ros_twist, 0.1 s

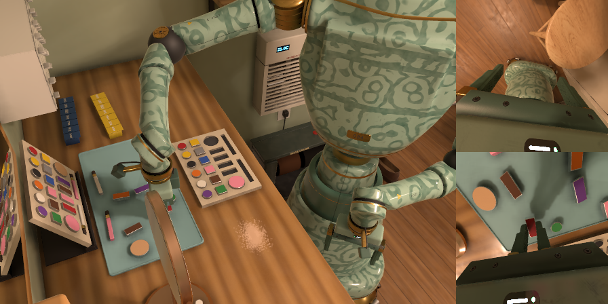R 500 -398 847, 0 -1 -100, -81 -59 1, 17. L 346 59 686, 0 0 -100, 0 -100 0, 110. Base. Camera 1029 -32 1651, -67 -25 -70, -36 93 1

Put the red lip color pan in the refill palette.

right_twist: {linear: {x: -0.194, y: 0.091, z: 0.027}, angular: {x: -0.03, y: -0.03, z: 0.11}}
right_gripper: {position: 0.015}
left_twist: {linear: {x: 0.000, y: 0.000, z: 0.000}, angular: {x: 0.00, y: 0.00, z: 0.00}}
left_gripper: {position: 0.110}
cmd_vel: {linear: {x: 0.000, y: 0.000}, angular: {z: 0.00}}
